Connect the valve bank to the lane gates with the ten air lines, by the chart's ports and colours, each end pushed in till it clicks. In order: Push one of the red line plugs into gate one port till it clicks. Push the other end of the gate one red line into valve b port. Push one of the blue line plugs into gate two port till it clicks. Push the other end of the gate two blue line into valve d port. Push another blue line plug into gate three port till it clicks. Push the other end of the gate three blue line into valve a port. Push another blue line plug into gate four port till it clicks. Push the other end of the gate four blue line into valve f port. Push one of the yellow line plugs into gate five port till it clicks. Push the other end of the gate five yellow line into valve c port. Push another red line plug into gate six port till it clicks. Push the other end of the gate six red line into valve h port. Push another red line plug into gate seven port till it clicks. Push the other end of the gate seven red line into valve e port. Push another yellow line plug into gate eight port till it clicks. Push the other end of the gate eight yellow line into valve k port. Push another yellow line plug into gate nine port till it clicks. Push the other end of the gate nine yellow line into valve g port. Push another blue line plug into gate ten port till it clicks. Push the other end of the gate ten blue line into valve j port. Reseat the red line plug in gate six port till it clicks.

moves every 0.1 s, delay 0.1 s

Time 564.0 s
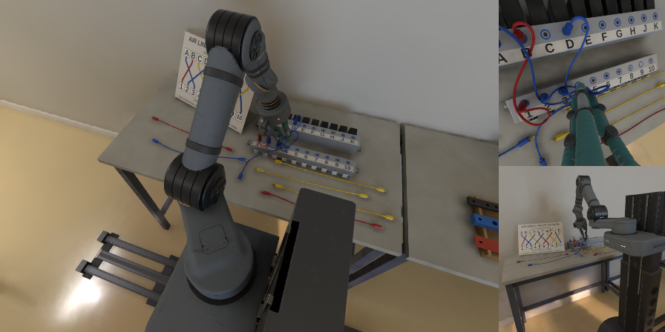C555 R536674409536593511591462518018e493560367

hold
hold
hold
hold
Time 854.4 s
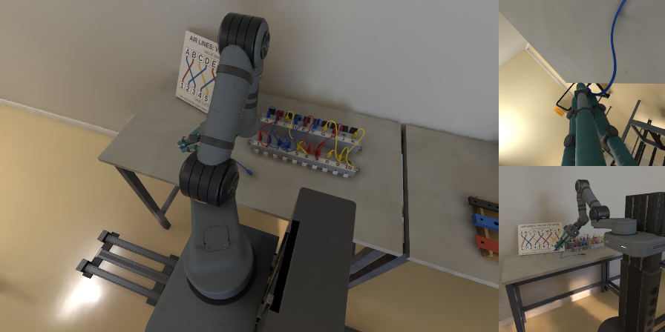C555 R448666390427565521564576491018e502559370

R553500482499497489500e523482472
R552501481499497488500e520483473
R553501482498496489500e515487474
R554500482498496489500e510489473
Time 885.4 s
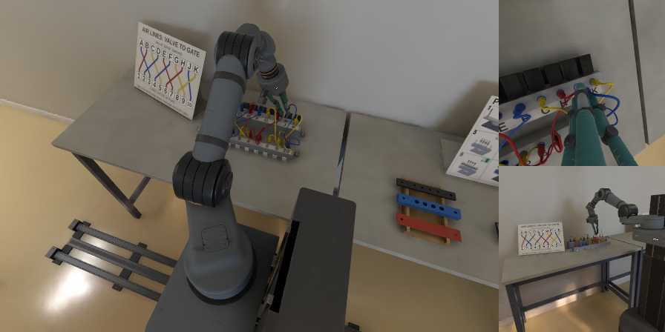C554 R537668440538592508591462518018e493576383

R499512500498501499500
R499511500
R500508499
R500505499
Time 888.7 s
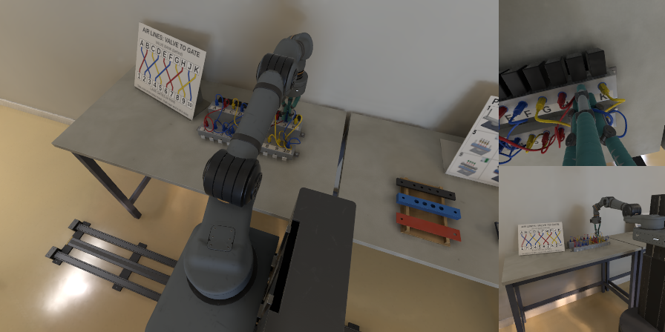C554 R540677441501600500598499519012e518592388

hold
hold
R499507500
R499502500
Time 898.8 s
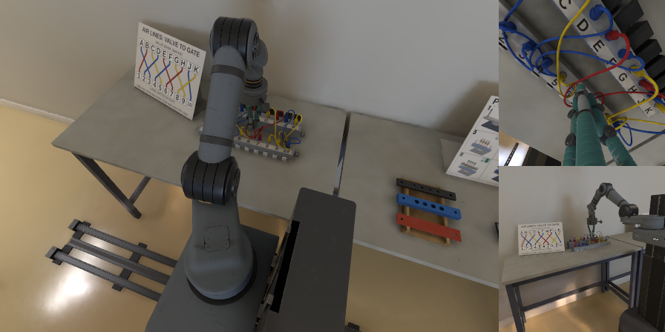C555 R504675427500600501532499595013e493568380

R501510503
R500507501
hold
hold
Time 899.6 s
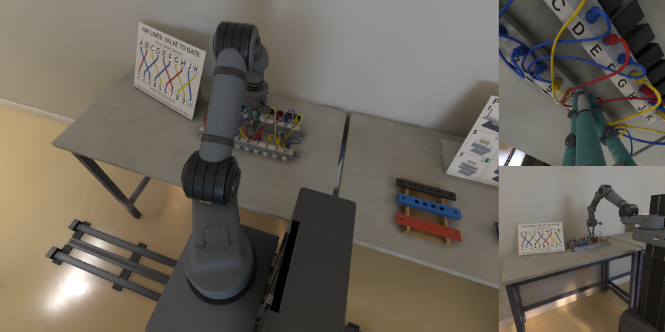C555 R504678427500600502532498595013e492568380

R492500486
R497501492
R501501499499500500500
R502500501
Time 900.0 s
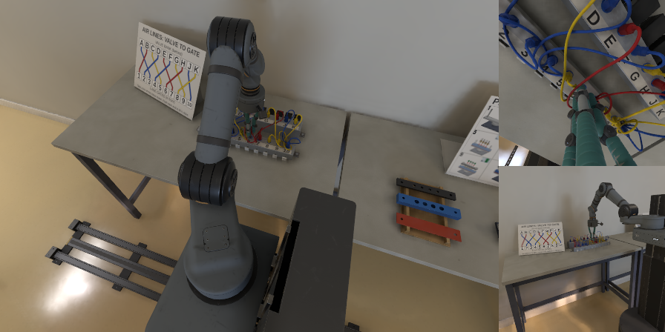C554 R502678423500600502532498595013e491567379

R501500500
hold
hold
R500503500
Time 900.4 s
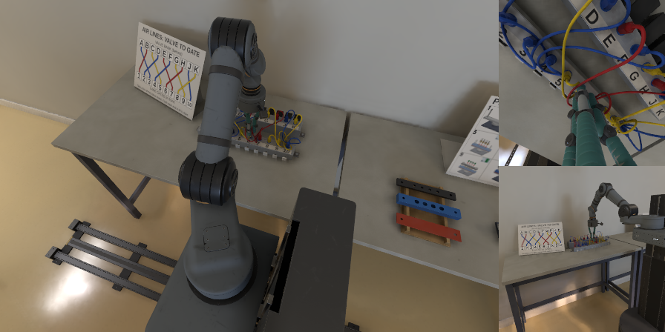C554 R502679423500600501532499595013e491567379

R500506500
R500507500
R500506501
R500505501
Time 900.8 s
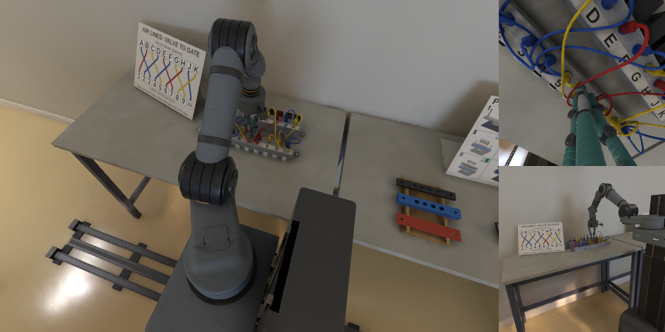C554 R502680423500600501532499595013e491568380

R500504501
hold
hold
R500508501
R500514501
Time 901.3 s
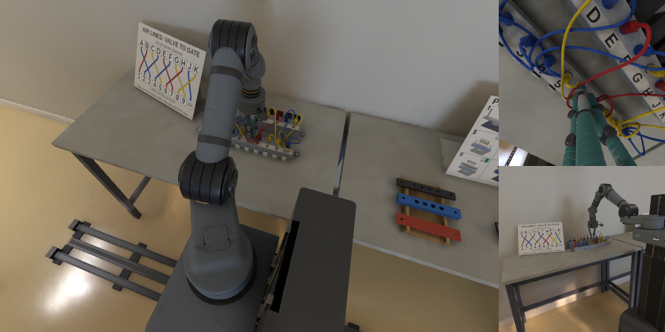C554 R502681423500600501532499595013e492568380

R500514500
R500512500
hold
hold
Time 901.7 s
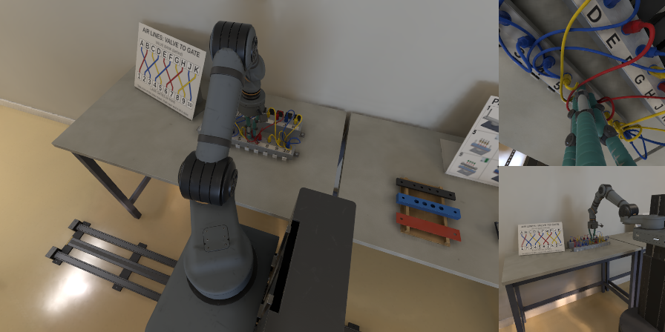C554 R502683424500600502532498595013e492569382

R500507500
R500502500
R500500500
R500499500
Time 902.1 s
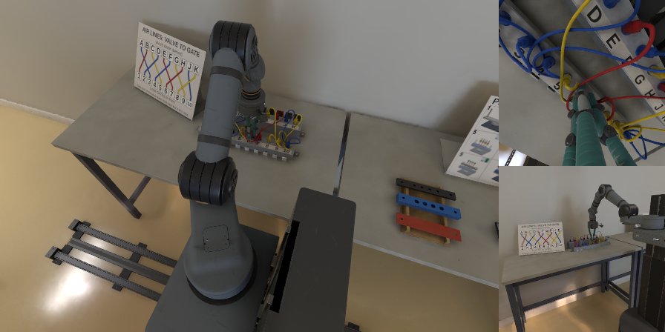C555 R502683423500600501532499595013e492569380

hold
hold
R501499500500500500514
hold
hold
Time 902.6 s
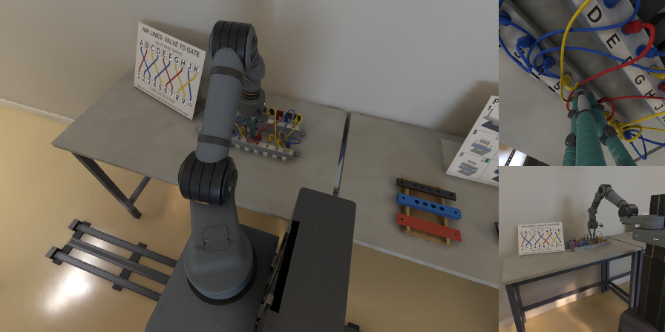C555 R502683423500600501532499595015e492569380

hold
hold
hold
R499490499500500500503
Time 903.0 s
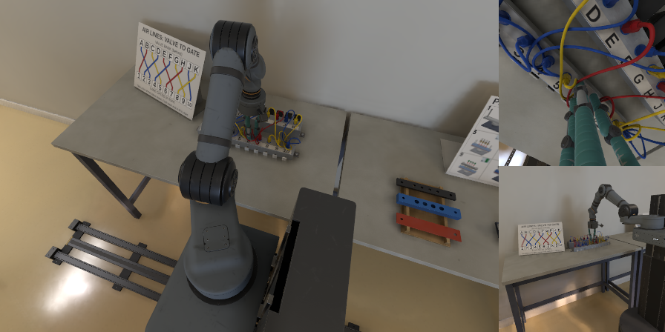C555 R502682423500600501532499595027e492569380

R498473497
R498458495
R498450493
R495452490501504500540
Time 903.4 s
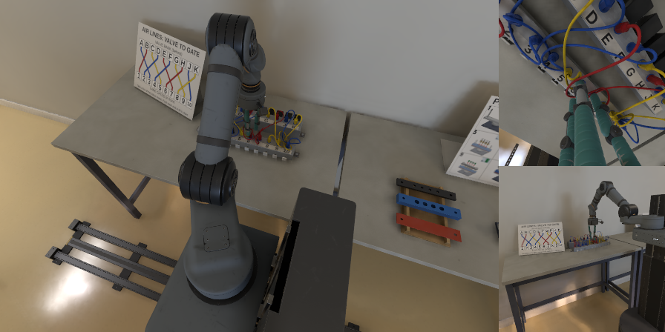C554 R502669421500600502532498595030e490559372

R492461484503511500540
R488471476504516501540
R485479470504517501540
R483485466504518501540
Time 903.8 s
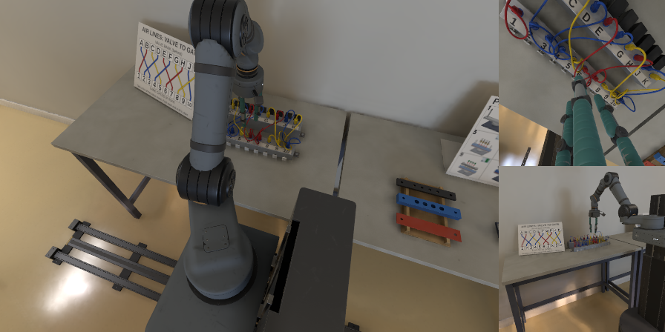C554 R498653413501600508548493587054e484547357

R482490464504519501540
R482494462504518501540
R482497462504518500540
R483499466504518500540
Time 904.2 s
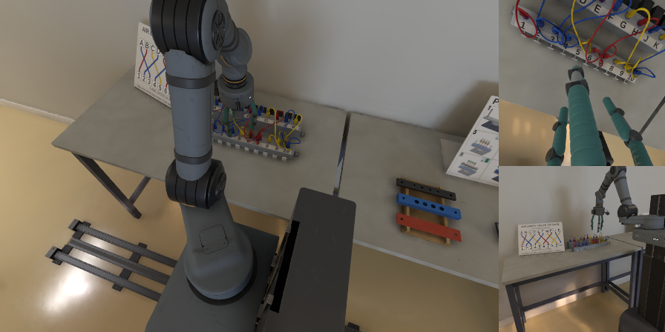C554 R490649397502599516571487570089e474540338

R484501469504518501535
R487502474504517501500
R490502481504517500500
R493502488502513500500
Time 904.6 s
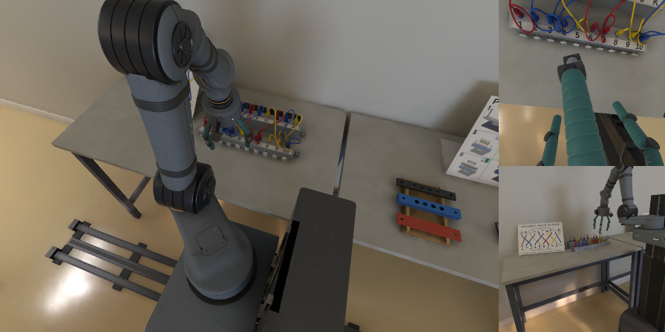C554 R483649384506597523587483547125e466538325

R497501495501506500500
hold
hold
hold
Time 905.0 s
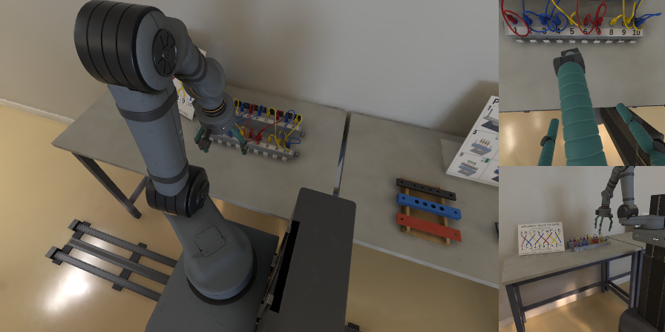C555 R482650382508597524591483538128e465538323

R499500500
hold
hold
hold
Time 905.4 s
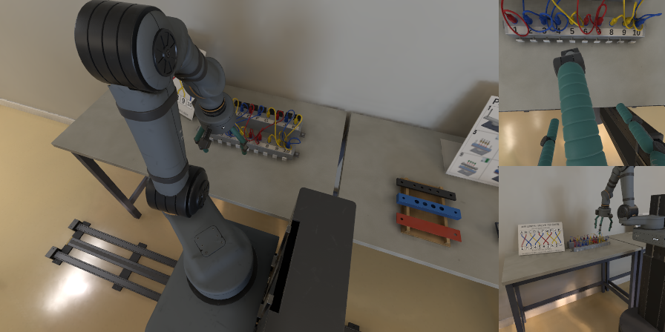C555 R482650382508597524591483539128e465538323

hold
hold
hold
hold
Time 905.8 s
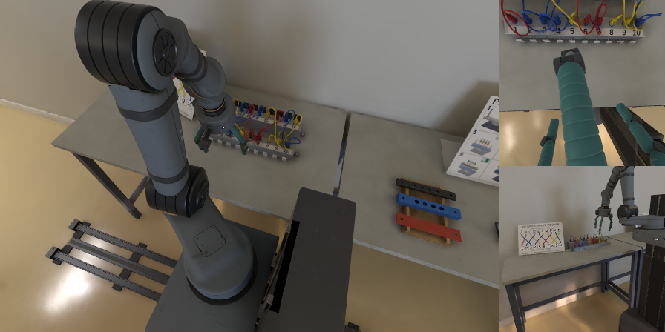C554 R482650382508597524591483539128e465538323

hold
hold
hold
hold
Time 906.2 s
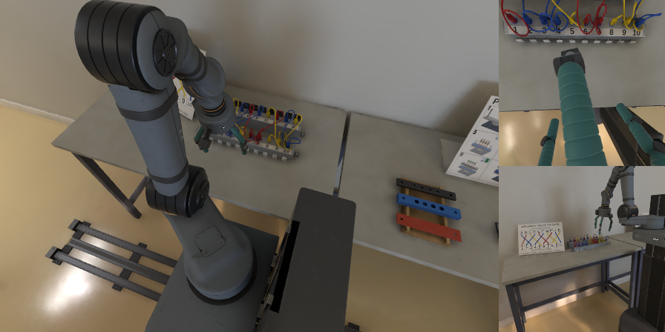C555 R482650382508597524591483539128e465538323

done
